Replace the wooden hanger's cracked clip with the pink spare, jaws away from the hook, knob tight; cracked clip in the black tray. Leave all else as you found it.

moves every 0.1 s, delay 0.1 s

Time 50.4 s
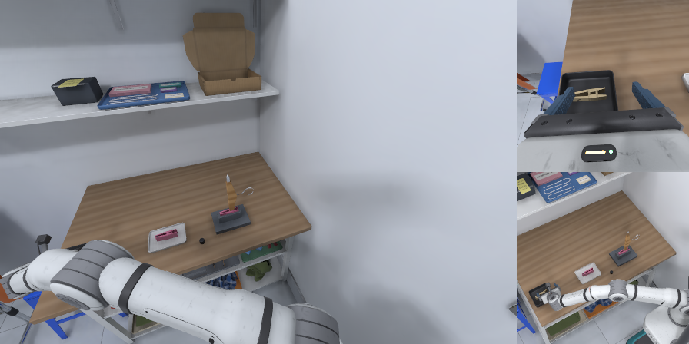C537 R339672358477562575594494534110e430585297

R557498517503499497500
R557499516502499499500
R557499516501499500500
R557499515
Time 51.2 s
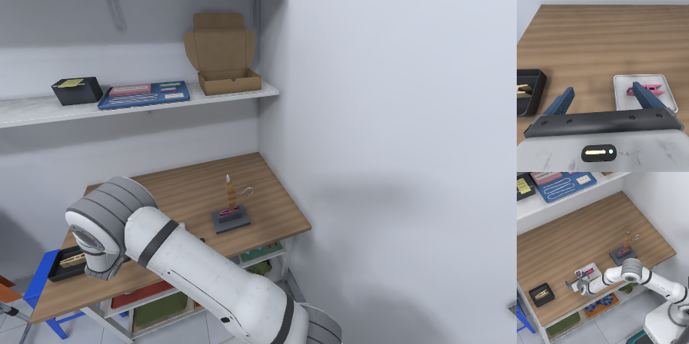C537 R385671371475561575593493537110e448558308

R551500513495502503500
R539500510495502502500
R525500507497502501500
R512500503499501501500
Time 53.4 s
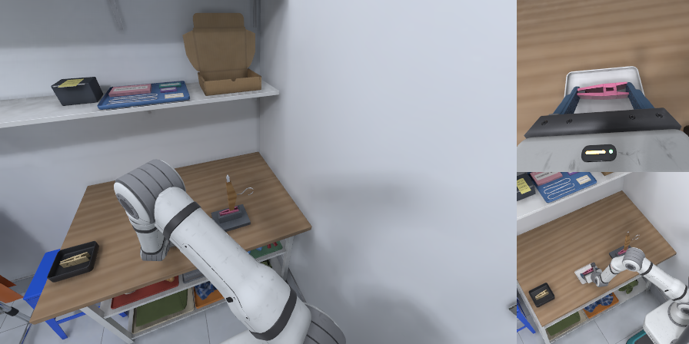C537 R402686384474566571594500534084e451564321

R500500500500500500490
R500500500500500500490
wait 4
R500494500
R501488500
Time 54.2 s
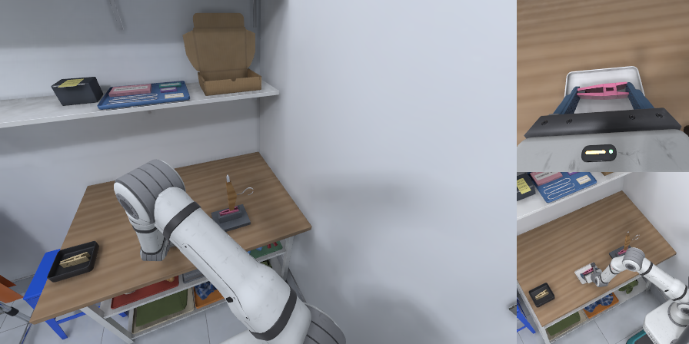C537 R402686384474566571594500534084e451564321

R507477499499499499500
R516469497
R528464496497499498500
R538463495496499497500
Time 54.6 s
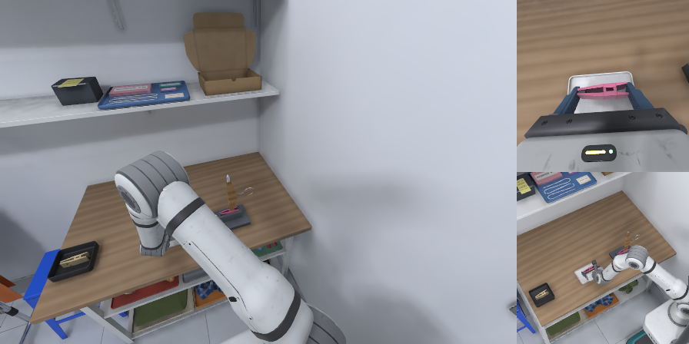C537 R407676383474567570594500535084e459553319

R544462497496499497500
R547461499497499497500
R547461501497500498500
R546461504
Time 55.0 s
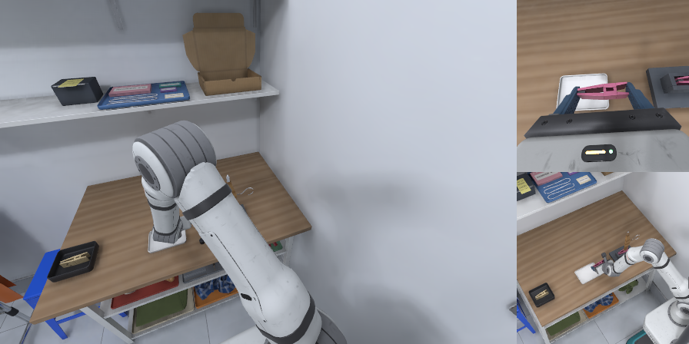C537 R427659382476572565593498537084e477537314

R545460507499501500500
R545459509500501501500
R545459511500502501500
R544459514501502501500
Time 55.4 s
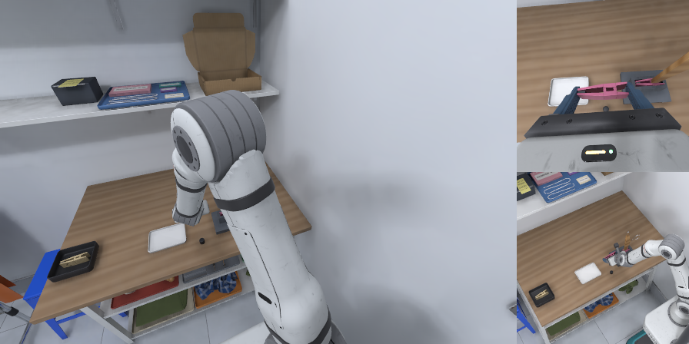C537 R443644385475572565593499536084e495526306

R542459518503503502500
R541460520504503502500
R539461521504503502500
R536463521504503501500
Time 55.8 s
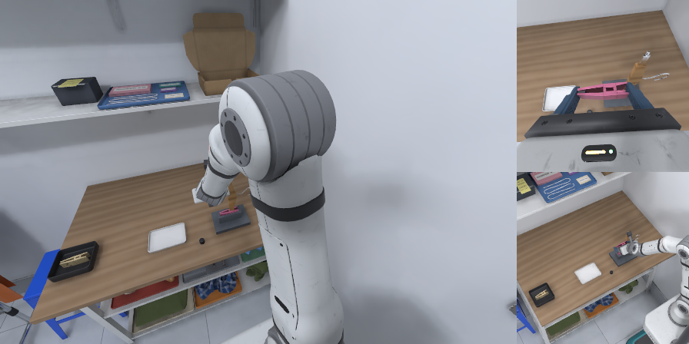C537 R461628392476569568594500533084e509520297

R527472517503502501500
R518482512503502500500
R508492507
hold
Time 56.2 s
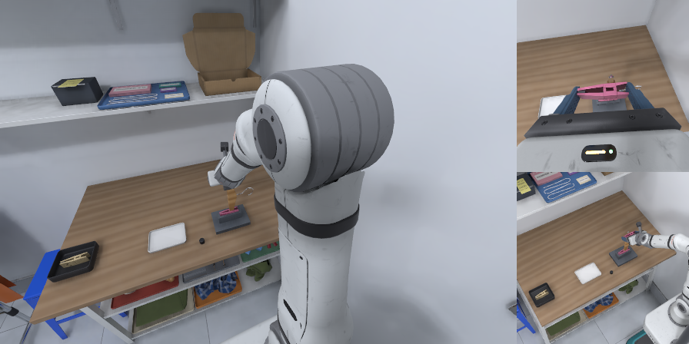C537 R471618398477566572595500530084e514519292

R500500500
hold
hold
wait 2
R499499504
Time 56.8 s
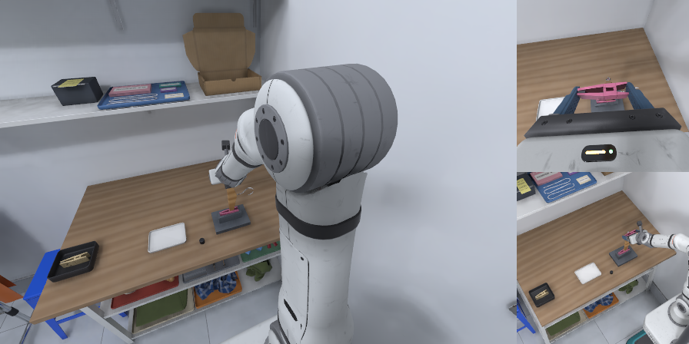C537 R471617398478566572595500530084e514519292

R497499509
R495501517
R493502522
R494504520
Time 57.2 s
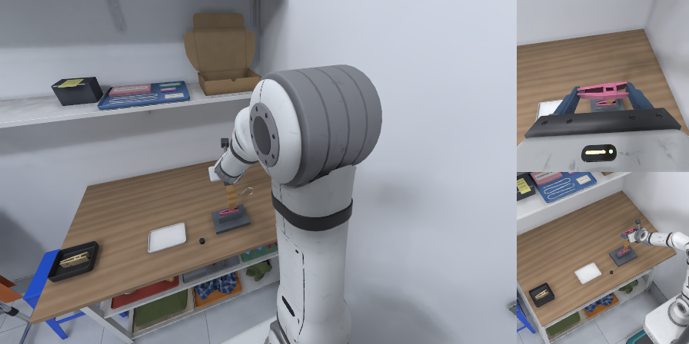C537 R469618405478566572595500530084e512520298

R496506515
R498507508
R499507503
R499505500
